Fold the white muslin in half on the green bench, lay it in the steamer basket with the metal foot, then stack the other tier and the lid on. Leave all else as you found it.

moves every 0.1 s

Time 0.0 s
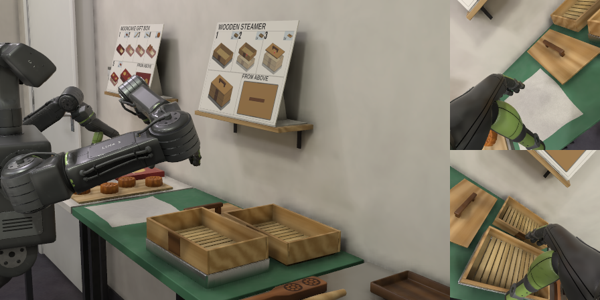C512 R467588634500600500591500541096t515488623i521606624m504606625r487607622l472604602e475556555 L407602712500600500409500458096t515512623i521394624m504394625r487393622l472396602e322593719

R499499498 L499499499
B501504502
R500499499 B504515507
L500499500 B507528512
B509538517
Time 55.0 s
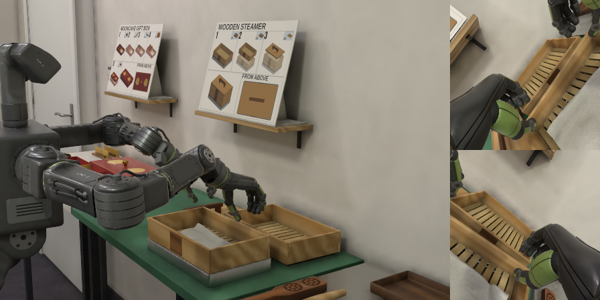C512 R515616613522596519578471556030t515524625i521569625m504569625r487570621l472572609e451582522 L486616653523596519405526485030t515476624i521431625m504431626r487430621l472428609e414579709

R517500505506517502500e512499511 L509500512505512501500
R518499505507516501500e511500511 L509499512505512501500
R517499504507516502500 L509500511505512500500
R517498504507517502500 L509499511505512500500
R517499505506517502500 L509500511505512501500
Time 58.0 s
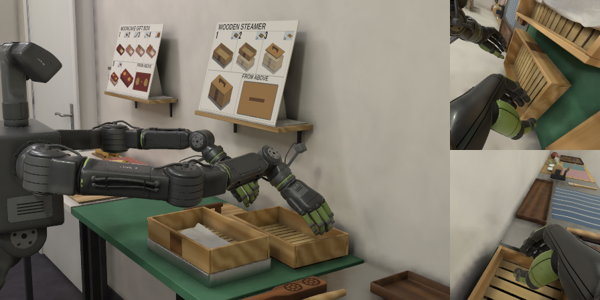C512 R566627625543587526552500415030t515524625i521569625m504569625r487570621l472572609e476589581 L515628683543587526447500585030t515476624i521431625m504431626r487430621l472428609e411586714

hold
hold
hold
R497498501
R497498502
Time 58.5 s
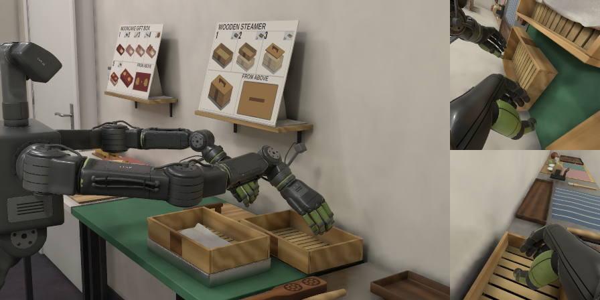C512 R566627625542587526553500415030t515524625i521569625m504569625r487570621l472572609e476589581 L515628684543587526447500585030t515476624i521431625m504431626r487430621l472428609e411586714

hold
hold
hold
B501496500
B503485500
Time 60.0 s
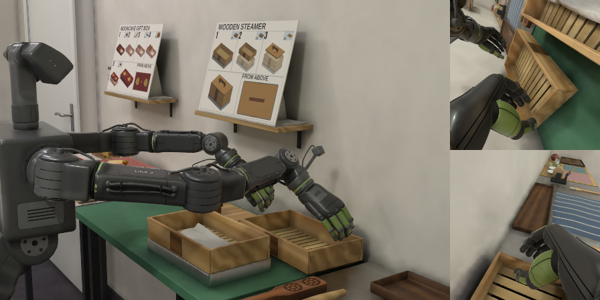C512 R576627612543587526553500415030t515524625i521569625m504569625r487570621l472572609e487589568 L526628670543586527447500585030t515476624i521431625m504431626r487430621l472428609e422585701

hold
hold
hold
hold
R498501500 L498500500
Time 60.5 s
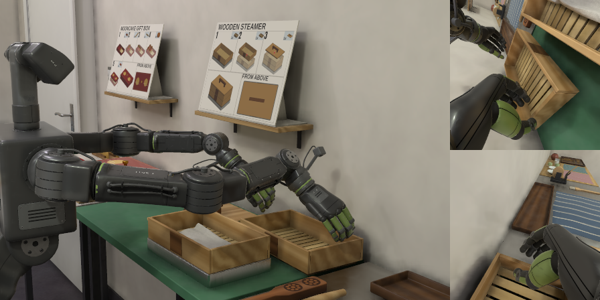C512 R577627612543587526553500415030t515524625i521569625m504569625r487570621l472572609e488589567 L526628670543586527447500585030t515476624i521431625m504431626r487430621l472428609e423585701

R499504499 L499503499
R499508499 L499507500500501500500
R498512501 L499511501
R498516501 L499515501
R498518501 L499518501
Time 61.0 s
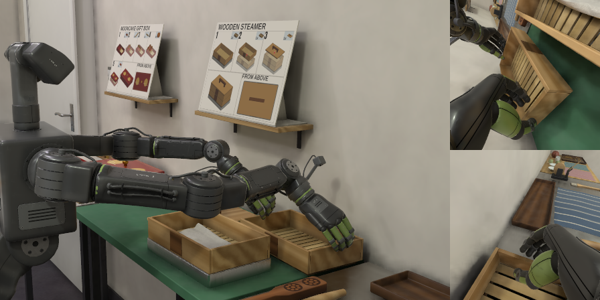C512 R577635612542587526552500415030t515524625i521569625m504569625r487570621l472572609e487591568 L526634670543586526448500585030t515476624i521431625m504431626r487430621l472428609e423589700

R498517500 L498517501
R498513501t500506500i500496500m500495500r500495500l500495500 L498514500t500494500i500505500m500506500r500505500l500505500
R498509501 L498509501
R498505500t500506500i500496500m500495500r500495500l500495500 L498505501i500505500m500506500r500505500l500505500
Rt500505500i500495500m499500500r500495500l500494500 Lt500496500i500505500m500506500r500505500l500506500
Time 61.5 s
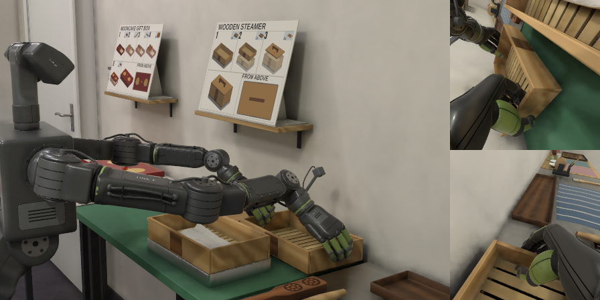C512 R577641612543587526552500415020t515530625i521565625m504565626r487565621l472567609e487594568 L526641670543586526448500585019t515470624i521436625m504437626r487435622l472434609e423593700

Rt500505500r500495500l500494500 Lt500496500i500505500m500506500r500505500l500506500
Rt500505500i499500500m500501500r501500500l500494500 Lt500496500i500506500m500506499r500505500l500506500
Rt500505500i500501500l500494500 L498499500t500496500i500506500m500506499r500505500l501506500
Rt500505500 L498499500t500496500i500506500m500506500r500505500l501506500
Rt500505500r500501500l501500500 Lt499495500i500506500r500505500l500506500
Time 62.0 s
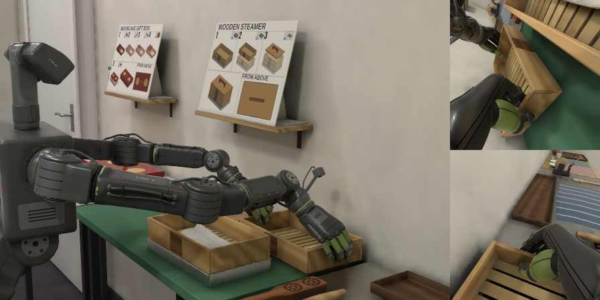C512 R577641612542587526553500415013t515538625i521565626m504566626r488564622l472559610e487595568 L526641670543586526448500585006t515466625i521445626m504445626r487443622l473443610e423593699

Rt500505500 Lt500499500i500505500m500501500r500506500l500506500
Rt500502500i500498500m500499500l501501499 Lt501486495i499506497m500503498r500507500
Rt501510497i500493499m500496499r500499500l500499499 L498498500t503473488i499512494m500506496r501506499
R499497500t502522490i499486496m500492497r500497499l500498499 L498497500t505464482i499516491m500509495r501505498
R499492500t504532482i499482493m500490496r500496499 L499492500r501507497
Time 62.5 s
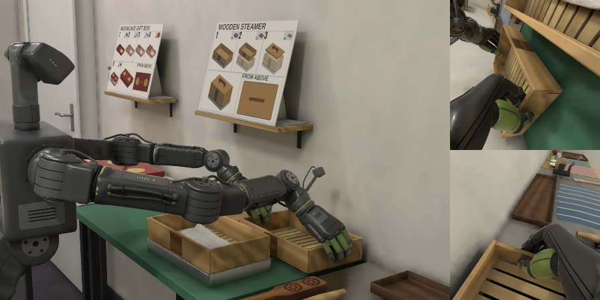C512 R577641612542587526553500415003t515543624i521561625m504562624r488563621l472561609e487595568 L526640670543586526448500585002t516464624i526447625m504446625r487447623l472448610e423593700

R498485500i499482493r500496499 L498486500i496517492m501510495l500501500
R498475499t505530483i499482493m500492497 L497476500r501507497
R498467499l501497500 L497468501t502465483i491517492
R498460499r500497499 L498461501e503478499
R497457499 L497458500
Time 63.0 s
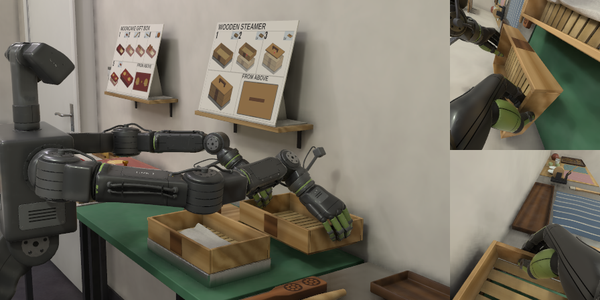C512 R577625612543587526553500415002t515544623i520561625m504561624r487562621l472560609e488588567 L526625670543586526448500585002t516464624i519447625m504447625r487447623l472449610e423586701

R494460499 L493460499
R489465498 L488465498
R480474496l501496499 L479475496500499500500i501517492r501508496
R472484494500499500500 L470484493
R465492492 L463493491500498500500e482490524
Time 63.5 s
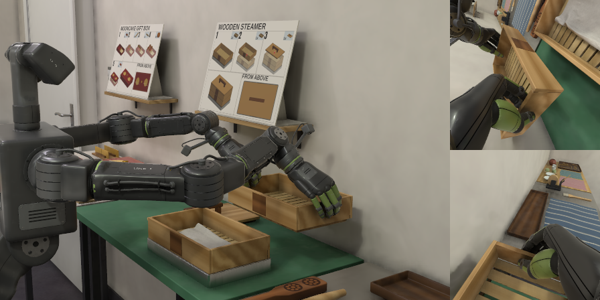C512 R567611610542587527554499416002t515544623i520560625m504561624r487561621l472560609e488582560 L516611667543586527447500585002t518464624i528448625m504447625r487448622l472449610e418577708

R461497490 L458498490
R460500490500500500500 L456500490
R460500490500499500500 L456500490499499501500t501465483i491517492m500508496
R459500490 L456501490499498501500i491518491
R459501489500500501500 L456501490
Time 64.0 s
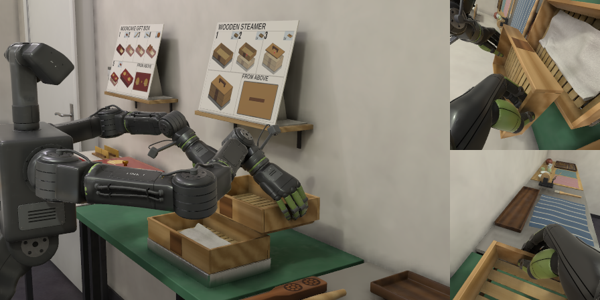C512 R545612605542586527555499417002t515543624i520560625m504561624r487561621l472560609e485584544 L493612661542586527445500584002t516464624i524447625m504447625r486447622l472449610e407574720

R460501490500500501500e494496480 L456501490500499501500e484495513
R460501490500499500500e492491481 L457501490500498501500i496518491m501510495r502509496e485493511
R460501490e494491482 L457501490
R460501490500500501500e494491486 L457501490
R464501491500500501500e494489487 L461501492500498500500
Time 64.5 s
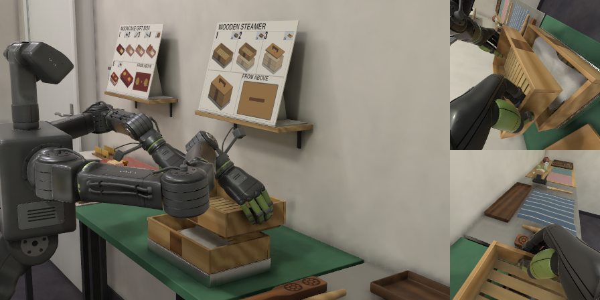C512 R523612600542586529557499418002t515543624i520560625m504561624r487561621l472559609e481580534 L470613655542586528444500583002t516463624i521447625m504446625r486447622l472449610e398571727

R469501492e495490489 L467501493
R478501493e496492493 L476501495
R487499496e498494495 L485499498r503510495
R494499497 L492499500500499501500
R498499499m501495498 L497498501
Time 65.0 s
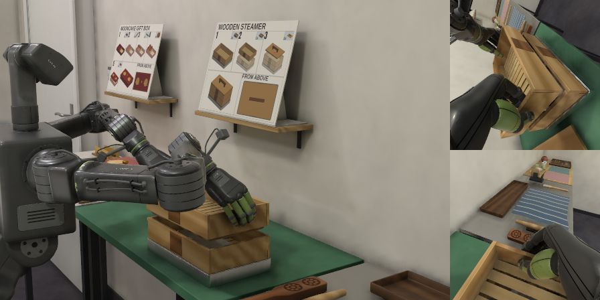C512 R514613598541586529558500418002t515543624i520560625m504560624r487561621l472559609e479576531 L461613653542586528443500582002t516463624i521446625m504446626r488446622l472449610e396571728

Lt502467483r501509495
R500499499
hold
R499499499500500502500 L498496501500499502500
R499501499500500505500 L498493502500499504500
R499502499500501505500 L499492502500500505500
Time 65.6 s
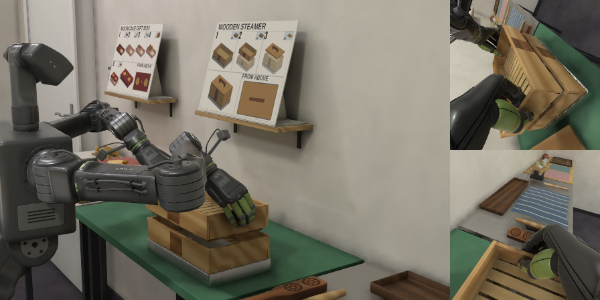C512 R514614598538588529558502419002t515543624i520560625m504560624r487561621l472559609e479577530 L461612653539588528443499582002t515463624i521446625m504446626r488446622l472449610e396570728

R499504498500501505500 L499495501500500505500
R499506499 L498500501
R500507499 L499505501500499501500
R501506498 L500506500
R502504496 L501504498
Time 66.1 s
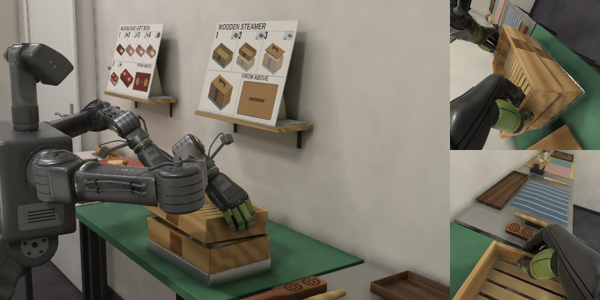C512 R514617598534589529558504419002t515543624i520560625m504560624r487561621l472559609e479578530 L460613653534590528443496582002t515463624i521446625m504446626r488446622l472449610e397570727

R503502494 L502501497
R503500494499501500500 L502500497
R502499497498501499500 L501502499499500499500
R501498499498501498500 L499505501498499499500
R501498501 L500505503498499499500
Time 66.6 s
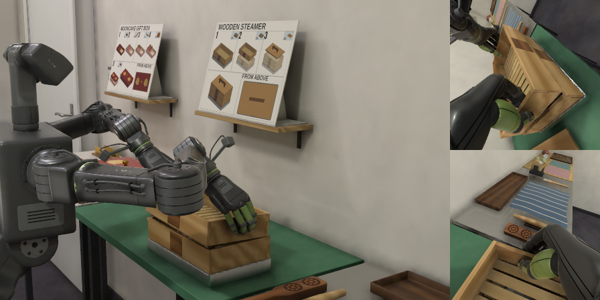C512 R514618596535590527558502419002t515543624i520560625m504560624r487560621l472559609e479578529 L461615651535590527443498582002t515463624i521446625m504446626r488446622l472449610e398571727

R503499501499501499500 L501504504
R505499502 L503502504499499499500
R505499502 L504500504500499499500
R503501501501501498500 L502502504501500498500t503467484i498518492m501511494r501508496
R500503500502501497500 L499504502502500497500
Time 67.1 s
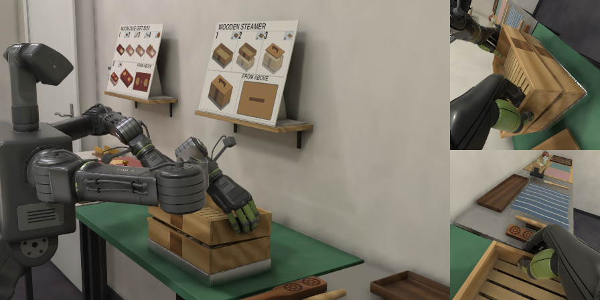C512 R516618598537589527558501419002t515543624i520559625m504560624r487560621l472559609e479578531 L463617652537589526443499582002t516463624i522446625m504446626r488446622l472449610e397574728

R498503499502501496500 L497505501502499497500
R498503499502501497500t503524489i500488496m500496499l500498499 L497505501502499497500t501475489i495516493m500508496r501506497
Rt501509497i500496499m500499500r500499500l500499500 L498503501502500498500t499491497i497505498m499503499r500502499
Rt500499500i500501500m500501500r500501500l500501500 L498501501t500501500i499499500m500499500r500499500l500499500
R501500500t500497500i500503500m500503500r500503500l500503500 L499500501t500503500i500496500m500497500r500497500l500496500
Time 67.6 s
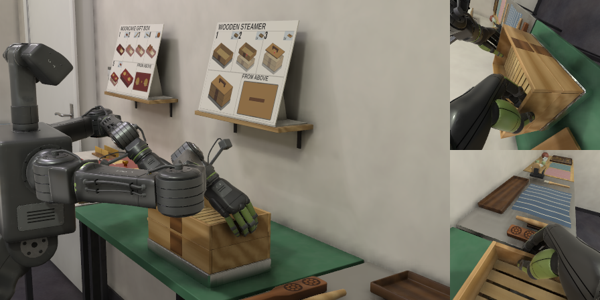C512 R516619597540587529558501418005t515541624i520560625m504561624r487561621l472559609e479579530 L462619652541587529443500582004t516465624i524446626m504445626r487445622l472449610e397575728

Rt500496500i500505500m500505500r500506500l500504500 Lt500504500i501495500m501495500r500496500l500495500
Rt501485499i500510500m500509500r500509500l499511500 Lt499513500i501485500m500484501r500489500l499483500
R499499500500500499500t501483499i501506500m500505500r500505501l500509500 Lt499509500i498487500m499487500r500491499l500487500
Rt501488500m500502501 Li497492500m499492500r500491500
Rt500497501m500500501l501502500 Li497499500m499499499r500495500l501494500
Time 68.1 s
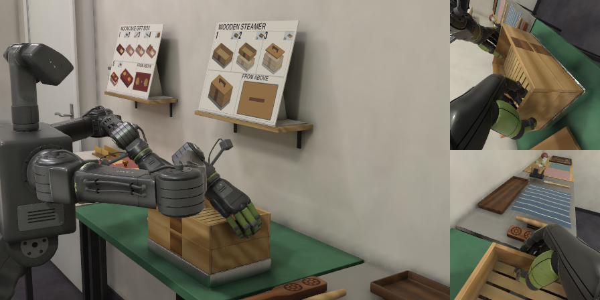C512 R516619597541587529557500418030t515524624i521569625m504568625r487569622l472570609e479579530 L462619653540587529443499582029t515475624i523431626m504431626r487434621l472434610e398575727

L499498501i498501500
R498496501t500502500 L499496501t500499500
R498492501 L499492501
R499484501 L499484500
R499476500 L498477500
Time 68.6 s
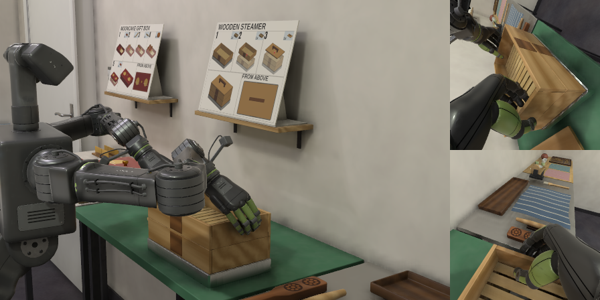C512 R516616597541587529557500418028t515525624i521569625m504568625r487568622l473571609e479578530 L463615653540587529443499582028t515475624i521432626m504431625r487431622l473430610e397573727

R498470500e500486502 L498472500
R498469501e499479501 L499472500
R499475501e498480500 L499477500
R499483500e498487499 L498485501
R498490500e500496500 L499491501
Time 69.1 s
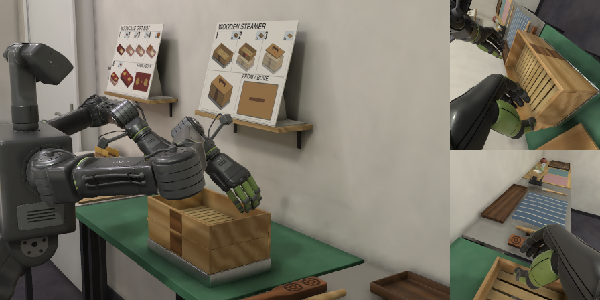C512 R516603597541587529557501418028t515525624i521569625m504568625r487568622l473571609e478569530 L462603653540587529443499582028t515474624i521432626m504431625r487431622l473430610e396565727

Re500498500
hold
hold
B500501500
L498499500 B501509500
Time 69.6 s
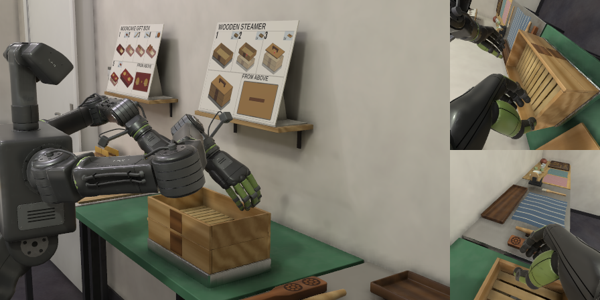C512 R516602597541587529557501418028t515525624i521569625m504568625r487568622l473571609e478569530 L463602653540587529443499582028t515474624i521432626m504431625r487431622l473430610e396565727

B502523500
B503537500
R496497507 B503547500
B503551500
B503549500
